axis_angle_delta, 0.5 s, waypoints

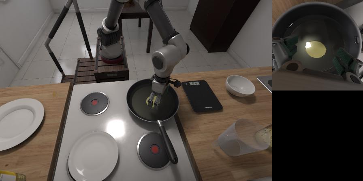R 499 -611 64, 5 -4 -100, -62 -79 0, 112. Camera 318 -975 609, 11 62 -78, 99 -14 3

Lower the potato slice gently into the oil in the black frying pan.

position: -1.7 1.2 7.6; rotation: -0.62 -0.79 0.00 17.5; gripper: 11.2
